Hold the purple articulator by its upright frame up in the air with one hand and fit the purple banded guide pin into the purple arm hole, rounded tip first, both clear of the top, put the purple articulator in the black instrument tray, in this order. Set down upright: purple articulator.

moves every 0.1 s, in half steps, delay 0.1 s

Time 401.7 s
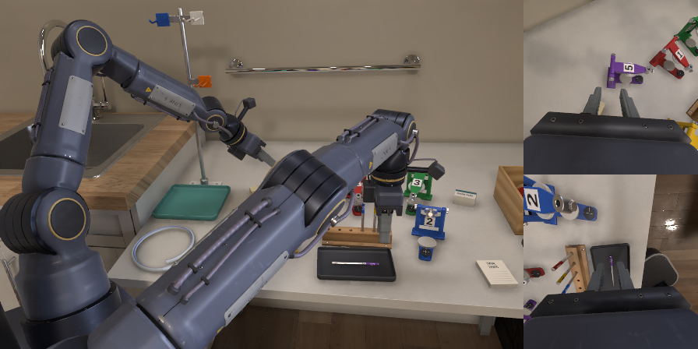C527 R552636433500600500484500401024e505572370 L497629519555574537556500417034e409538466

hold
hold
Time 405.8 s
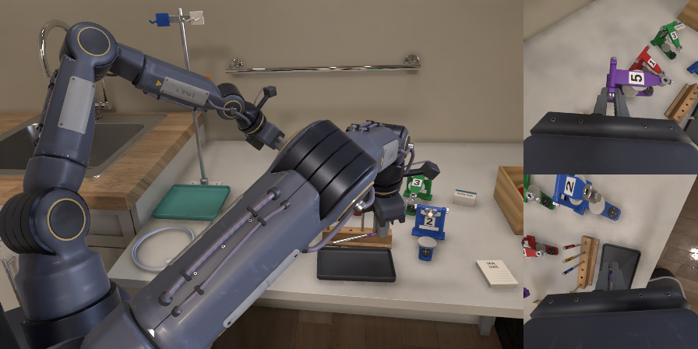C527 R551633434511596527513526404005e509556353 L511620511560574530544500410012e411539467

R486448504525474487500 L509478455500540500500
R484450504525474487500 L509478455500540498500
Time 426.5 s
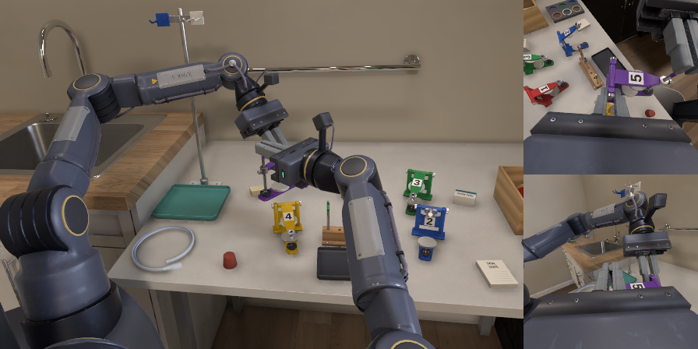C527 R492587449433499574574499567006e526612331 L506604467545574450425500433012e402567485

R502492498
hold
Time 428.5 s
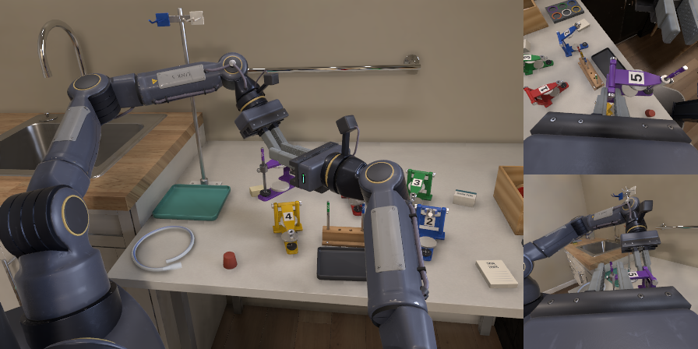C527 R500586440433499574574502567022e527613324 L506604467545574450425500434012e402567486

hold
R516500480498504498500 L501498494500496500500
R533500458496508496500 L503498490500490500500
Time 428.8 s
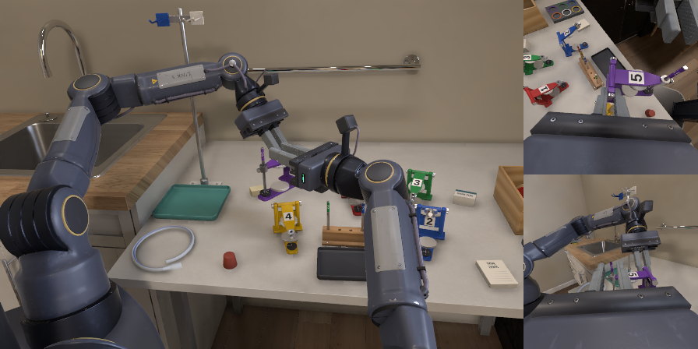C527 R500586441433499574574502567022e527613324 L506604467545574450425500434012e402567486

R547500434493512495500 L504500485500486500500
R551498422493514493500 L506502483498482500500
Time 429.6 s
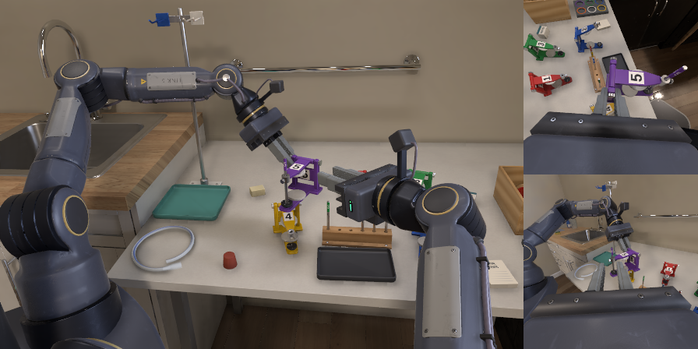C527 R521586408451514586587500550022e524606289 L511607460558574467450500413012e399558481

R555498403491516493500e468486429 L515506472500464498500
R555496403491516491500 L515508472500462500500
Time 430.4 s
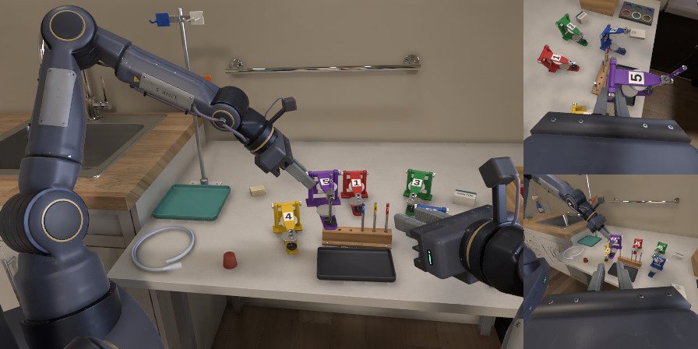C527 R542586373472528592595496531022e511598264 L518611449567575503503500400012e411530457

L511508473500462498500
L511508475500462498500
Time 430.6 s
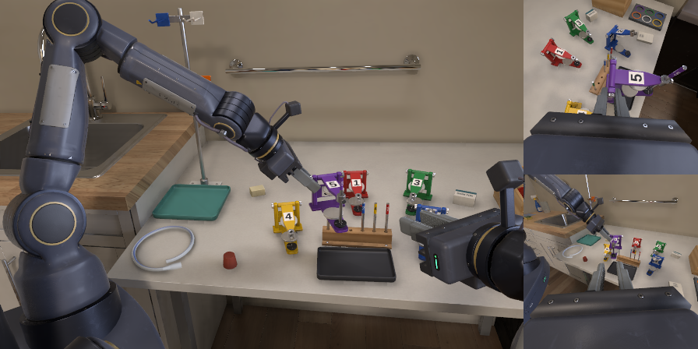C527 R542586372472528592595496531022e510598263 L520612446566575511517500401012e416526451

R498498500 L511510475498462498500
L511510475498462498500
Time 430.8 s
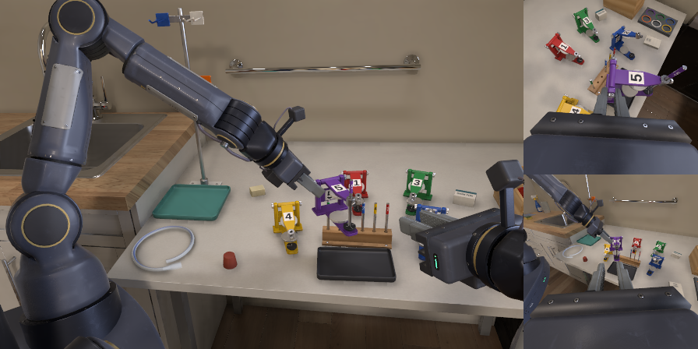C527 R542586372472528592595496531022e510598263 L521613443564574521530501405012e421525447

L509512475500462498500
L507512475500462498500
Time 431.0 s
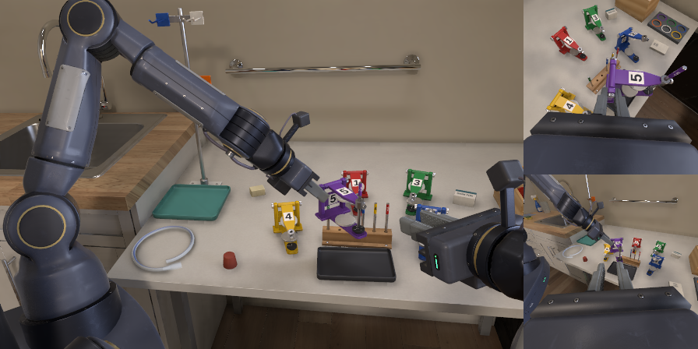C527 R542586372472528592595496531022e510598263 L523615440560574529544500410012e426526445

L507516477498462500500
L508518479498464500500
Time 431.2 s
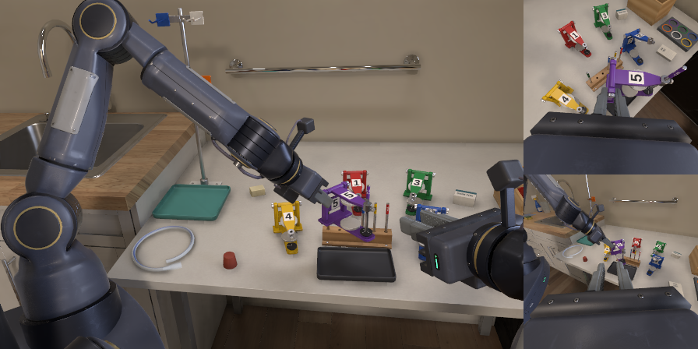C527 R542586372472528592595496531022e510598263 L523616439557574536553500415012e433527442

L506522479500464498500
L502522480500464498500
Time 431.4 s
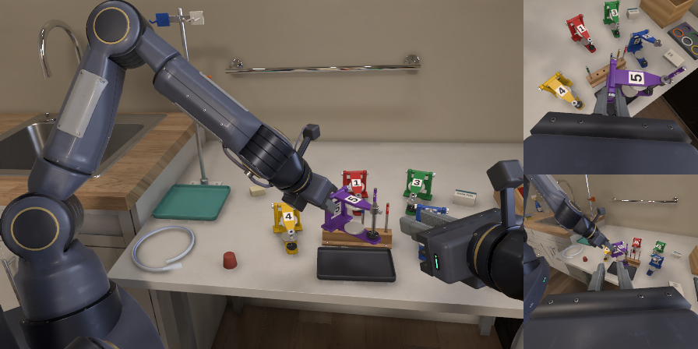C527 R542586372472528592595496531022e510598263 L525619436549575545567500426012e439529439

L500526484500464500500
L499528490500466500500
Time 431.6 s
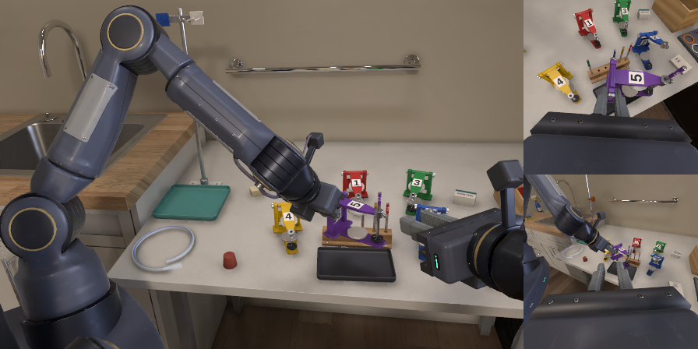C527 R542586371472528592595496531022e510598263 L525621433543574551577500436012e445531436

L497526494500468498500
L496524498500472498500
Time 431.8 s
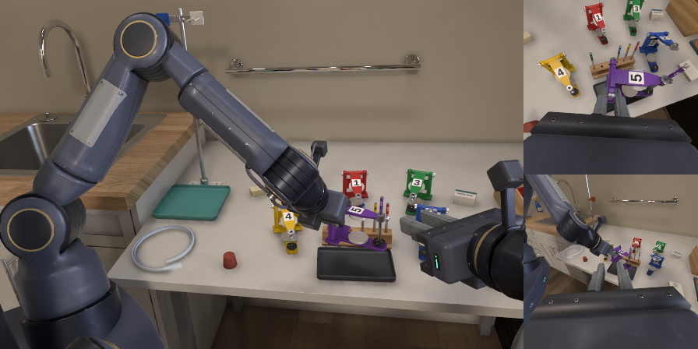C527 R542586371472528592595496531022e510598263 L525625432536575556584500446012e451534433

L494520501502478498500
L496518500502484498500
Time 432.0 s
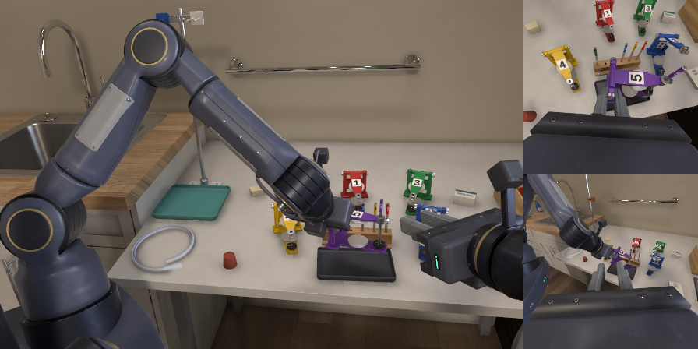C527 R542586371472528592595496531022e510598263 L525627432530574560590500456012e454537431

L496516500500490498500
L496516500
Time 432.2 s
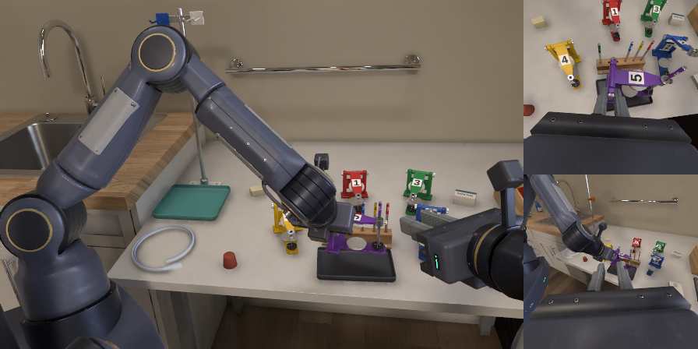C527 R542586371472528592595496531022e510598263 L525630432526574562592500462012e457539429

L498510502500500500500
hold
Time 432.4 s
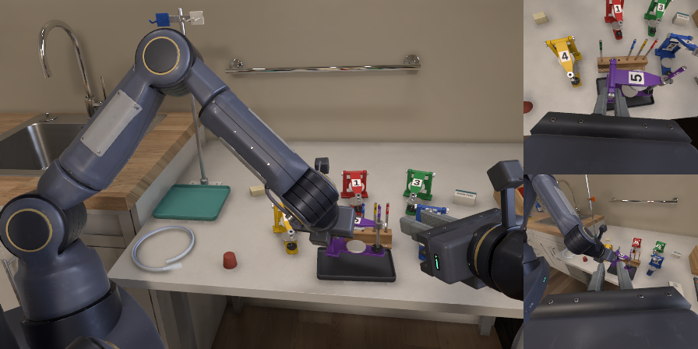C527 R542586371472528592595496531022e510598263 L525632432525574562593499463012e458540429

hold
hold
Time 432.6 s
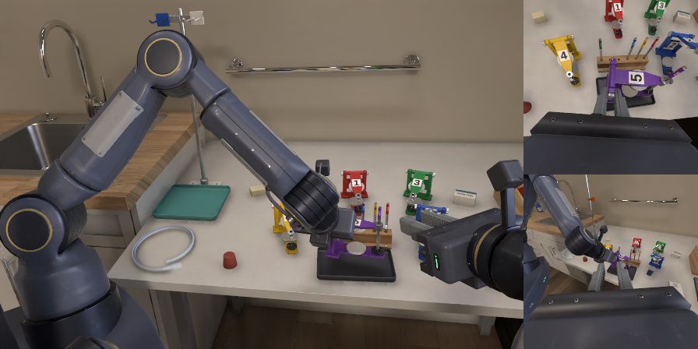C527 R542586371472528592595496531022e510598263 L525632432525574562593500463012e458540429

hold
L496498500
R496498504 L494498503
hold
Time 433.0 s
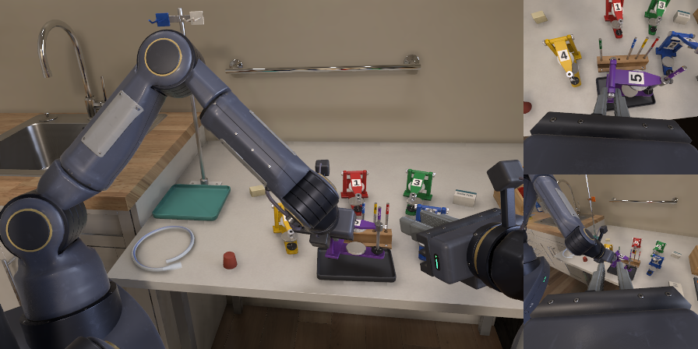C527 R542586372472528592595496531022e510598263 L525632432525574562593500463012e458540429

R496498504
hold
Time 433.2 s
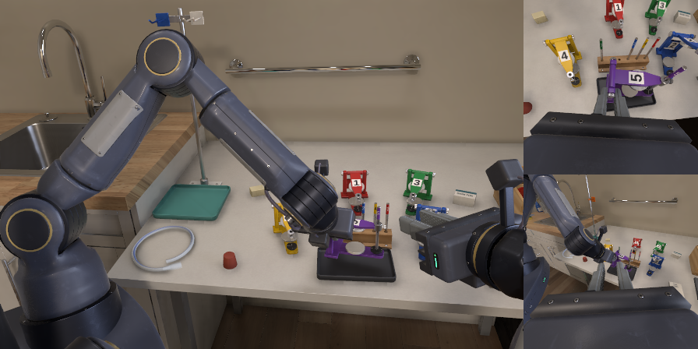C527 R542586372472528592595496531022e511598264 L525632432525574562593500463012e458540429

hold
R496498500 L498510500500496498500
L498524498502490498500
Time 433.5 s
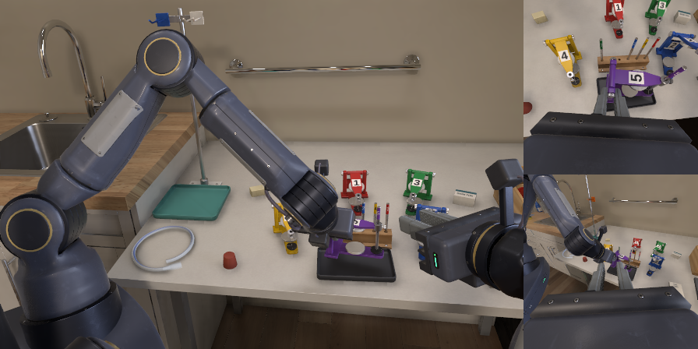C527 R542586372472528592595496531022e511598264 L525632432525574562593500463012e458540429

L498532498502490498500
L500530498500492498500
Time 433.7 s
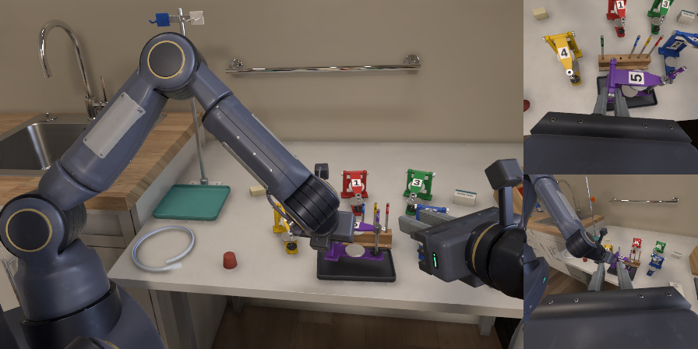C527 R542585372472528592595496531022e511598264 L525635432523574563594500466012e460542428

L498524500
L496516500
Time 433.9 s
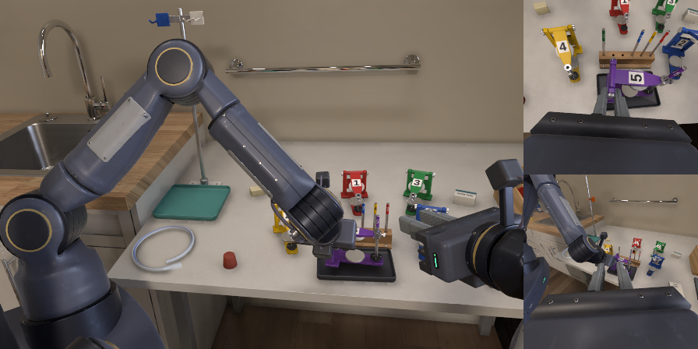C527 R542586372472528592595496531022e511598264 L525639432521574564595499469012e462544427

L498508500
L498506500
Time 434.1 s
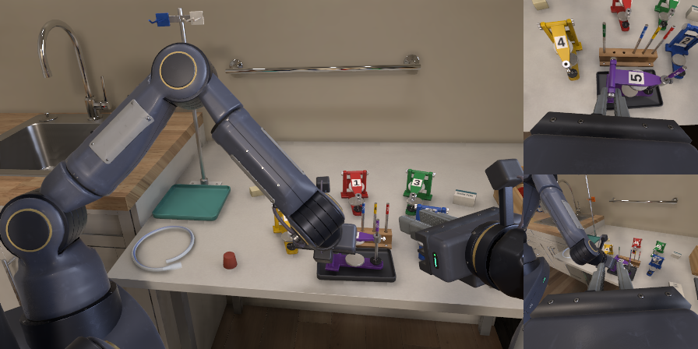C527 R542586372472528592595496531022e511598264 L525641432521574564595499470012e463545427

hold
hold
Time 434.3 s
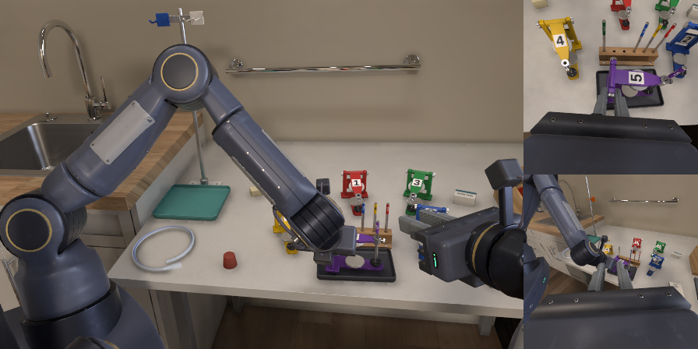C527 R542585372472528592595496531022e511598264 L525642432521574564595499470012e464546427

L498500502500500500521
hold
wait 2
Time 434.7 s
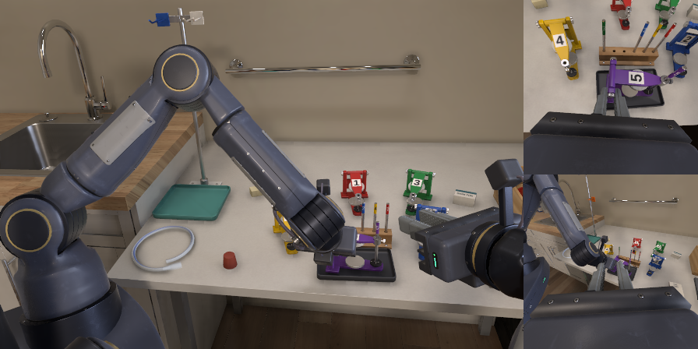C527 R542585372472528592595496531022e511598264 L525642432521574564595499470012e464546427

hold
hold
